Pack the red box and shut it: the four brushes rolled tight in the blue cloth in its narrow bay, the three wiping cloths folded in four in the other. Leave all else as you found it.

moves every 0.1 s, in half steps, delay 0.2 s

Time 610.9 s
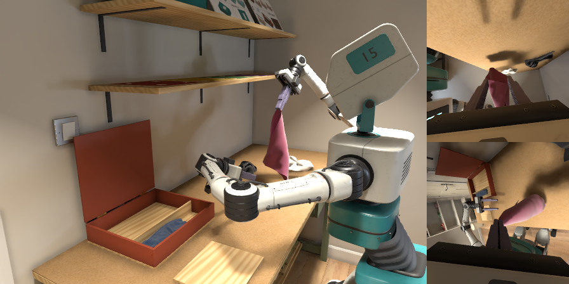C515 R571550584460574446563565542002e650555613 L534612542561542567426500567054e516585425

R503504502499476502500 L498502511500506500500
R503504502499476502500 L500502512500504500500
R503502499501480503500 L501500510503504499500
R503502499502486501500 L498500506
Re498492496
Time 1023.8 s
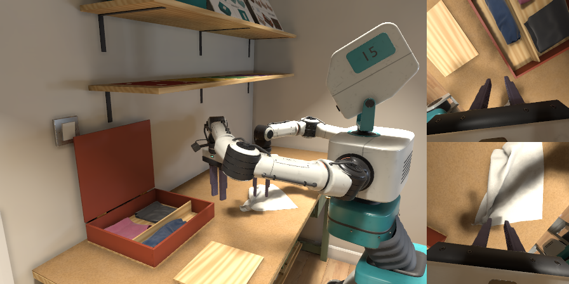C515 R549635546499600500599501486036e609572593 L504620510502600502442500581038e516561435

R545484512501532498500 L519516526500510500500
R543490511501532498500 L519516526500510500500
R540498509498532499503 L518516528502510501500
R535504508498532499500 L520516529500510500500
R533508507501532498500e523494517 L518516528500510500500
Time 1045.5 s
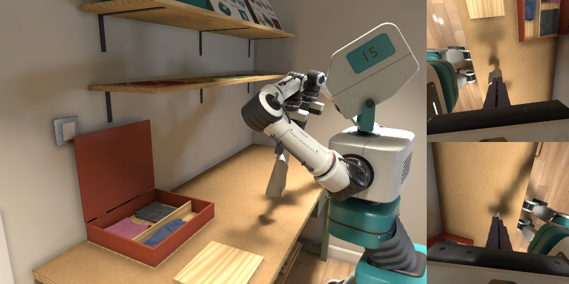C515 R589582571478598502585520451002e656548612 L559582520486597518415479549002e530531444

hold
hold
hold
hold
hold
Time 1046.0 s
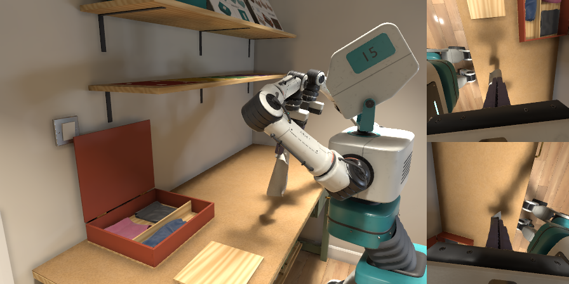C515 R589581571478598502585520451002e656548612 L559581520487598518415480549002e530531444

hold
hold
hold
hold
hold
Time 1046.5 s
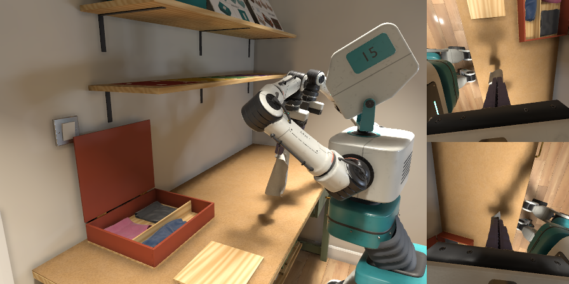C515 R589581571478598502585520451002e656548612 L559581520487598518415480549002e530531444

hold
hold
hold
hold
hold
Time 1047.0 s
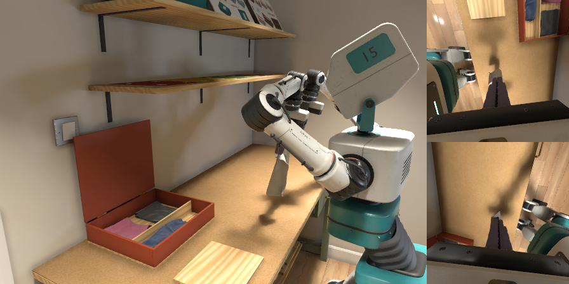C515 R589581571478598502585520451002e656548612 L559581520487598518415480549002e530531444

hold
hold
hold
hold
hold
hold
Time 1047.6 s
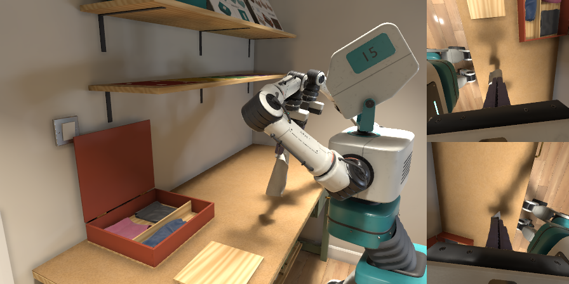C515 R589581571478598502585520451002e656548612 L559581520487598518415480549002e530531444

hold
hold
hold
hold
hold
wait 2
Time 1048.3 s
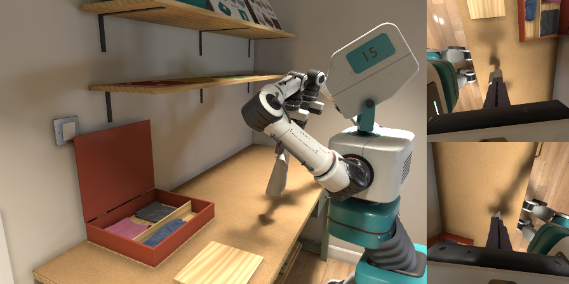C515 R589581571478598502585520451002e656548612 L559581520487598518415480549002e530531444

L500500500498506499500
L500500500497514498500
L500500500495520497500
L500500500496526495500
L500500500494530494500
L498500499493530496500e494510506
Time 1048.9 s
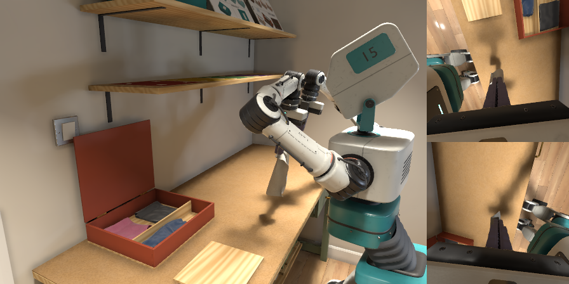C515 R589581571478598502585520451002e656548612 L559582520491598516421483559002e529533445

L500500500493530496500
L500500500493530496500
L498500499493528496500
L498500499493528496500
L500500500493530496500
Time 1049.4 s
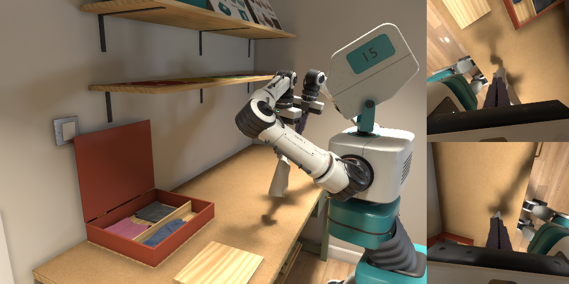C515 R589581571478598502585520451002e656548612 L559582520499599512440490580002e527536447

R501502503502500501500 L501500498493530496500
L501500498494530494500
R502500501 L498500499493530496500e497506512
L498500499495524497500
L499498497497518498500
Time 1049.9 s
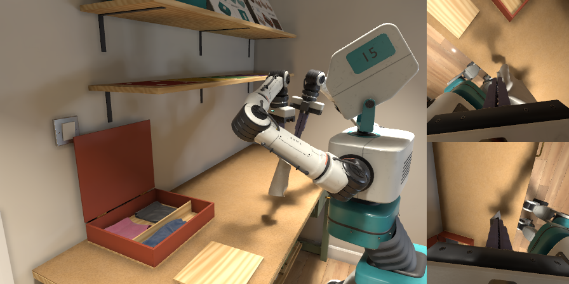C515 R589581571477597502585521451002e657549612 L559582520507600506464497593003e524540452

R501500503
L499500497
hold
hold
hold
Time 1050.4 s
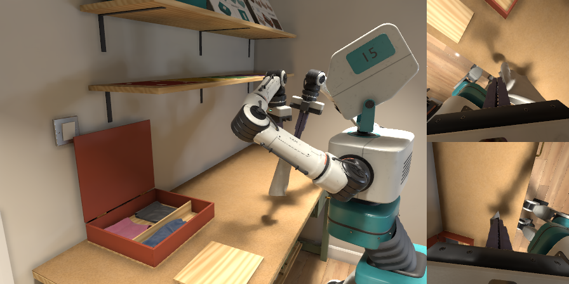C515 R589581570477597502585521451002e656549612 L559581520509600503474499597003e524540454

hold
hold
hold
hold
hold
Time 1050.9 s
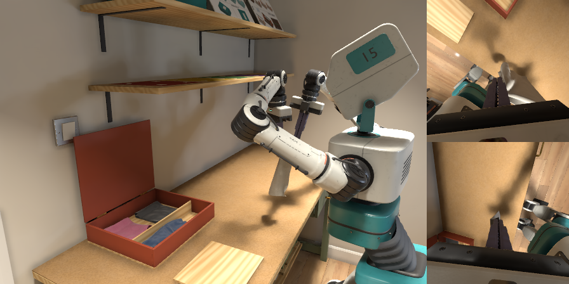C515 R589581570477597502585521451002e656549612 L559581520509600503474499597003e524540454

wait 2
R501508503 L499506497501494503500
R501516503 L499514497505488503500
R501524503 L499520497508480505500
R502530501 L501524498510472506500
R502534501 L500526500512470507500
R499534502501502498500 L500526500514470509500
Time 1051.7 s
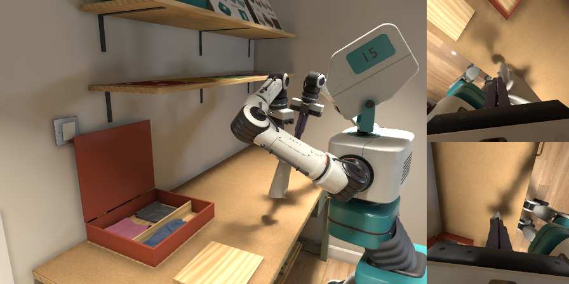C515 R589584570477597502585521451002e657550612 L559584520506600508466495594002e524541451

R496532502 L500526500515468507500
R492530505503500499500e501506503 L500526500513468506500e504492474
R487528509 L492528505508470505500
R485528509501500503500 L486528508504470505500
R482528510502500504500 L484528511502470501500
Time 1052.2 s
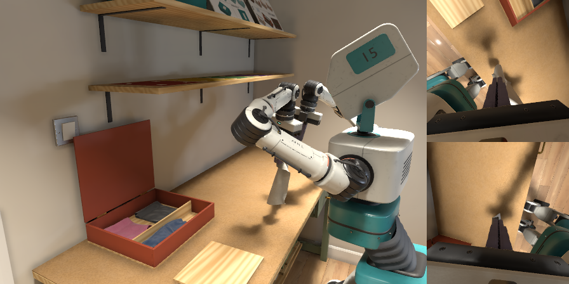C515 R588593571478598503584521451002e657553614 L559591520495598520441481579002e524541444

R484526511 L484526511502472501500
R483526508501500503500 L483528508501472503500
R483526508501500503500 L482528510502472504500
R481524512502500504500 L481526512503478502500
R478520512 L479524510502486501500
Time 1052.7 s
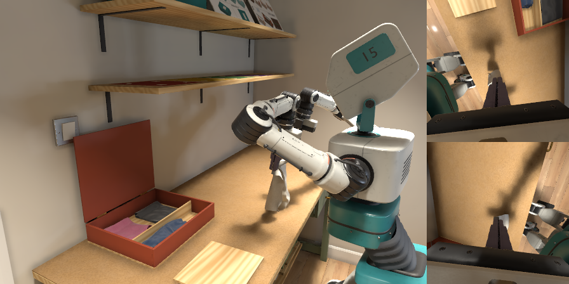C515 R583600573476597505584523451002e656557615 L555599523487597519423478560002e524540446

R477520514502500504500 L478520512502492504500
R477520514502500504500 L477520514e499502502
R478520512502500504500 L477520514502500504500
R478518512502500504500 L477520514
R477520514502500504500 L477520514502500504500
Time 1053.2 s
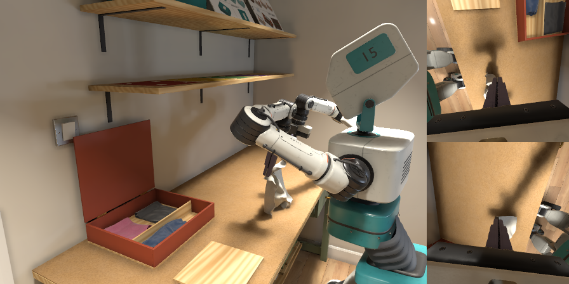C515 R577607577473596506583526451002e654560616 L549606526482597519417475549002e523541448

R477520514502500504500 L477520514502500504500
R477520514 L477520514502500504500
R477520514502500504500 L475520513502500504500
R476520511e499502502 L475520513502500504500
R478518512502500504500e496502500 L477520514502500504500
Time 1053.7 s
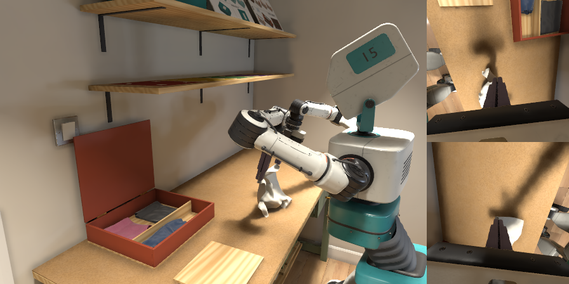C515 R571612581471595508583529452002e652564616 L543611530480596521417472549002e522544449

R477518514504500505500 L477520514502500504500
R477520514504500505500 L477520514502500504500
R477520514501500506500 L477520514504500505500
R477520514501500506500 L476520511
R477520514502500504500 L476520511502500504500
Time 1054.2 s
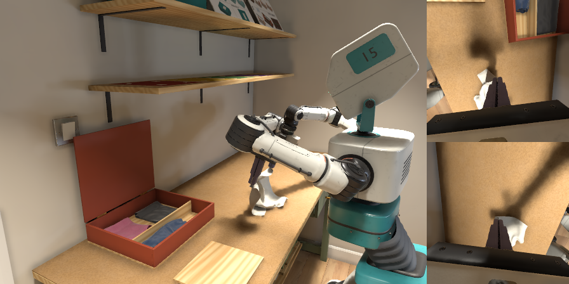C515 R565617584468594510582533453002e650566616 L536617534476595523418468548002e520547451

R477520514502500504500 L477520514502500504500
R478520512502500504500 L477520514504500505500
R478520512502500504500 L477520514504500505500
R477520514502500504500 L475520513502500504500e498504506
R477520514504500505500 L477520514502500504500
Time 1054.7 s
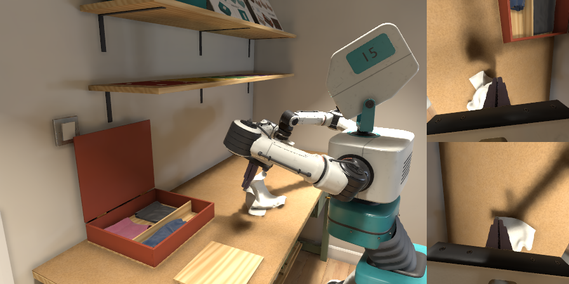C515 R559623588464593511580537453002e648569616 L530622537473593525420464548002e518551452

R477520514504500505500 L477520514502500504500
R478520512502500504500 L477520514502500504500
R477520514502500504500 L475520513502500504500
R477520514 L475520513502500504500
R478518512502500504500 L477520514502500504500
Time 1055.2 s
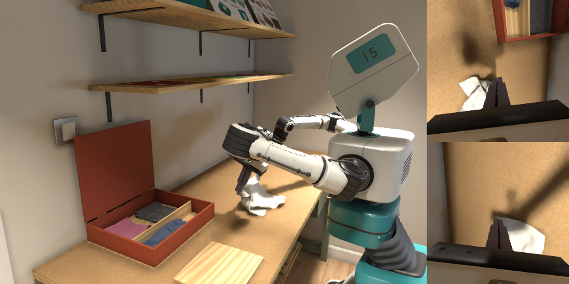C515 R552629592461591514579541454002e646572616 L524628541470592527421460547002e518553454

R478518512501500506500 L477520514502500504500
R477520514501500506500 L478520512502500504500
R477520514502500504500 L478520512502500504500
R477520514502500504500 L477520514504500505500
R478520512502500504500 L475520513
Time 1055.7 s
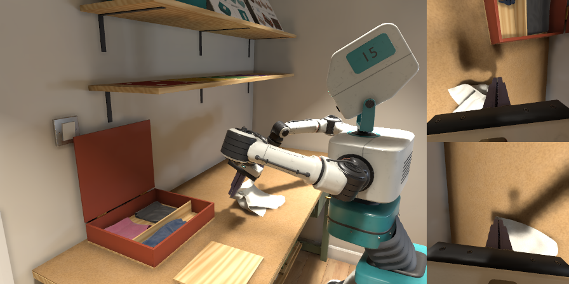C515 R546634595458589515577544455002e643576616 L517634545467590528422457546002e516557456

R477520514502500504500 L475520513502500504500
R477518514502500504500e490502496 L477520514502500504500
R477520514502500504500e489504495 L477520514502500504500e500506512
R478518512502500504500 L477518514502500504500
R482514510502500504500 L482514510502500504500
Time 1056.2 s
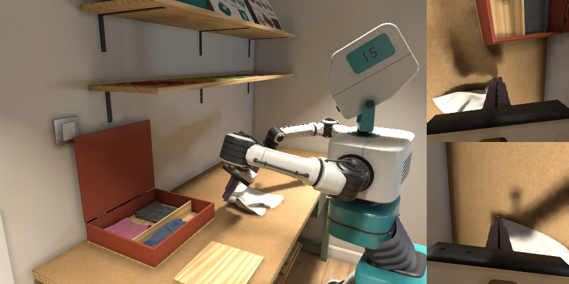C515 R540640599455588517576547456002e640578615 L511639548464588530424454545002e516561458

R487512509 L487512506
R493506503 L493506503
L499502502
hold
L500498500502500501500
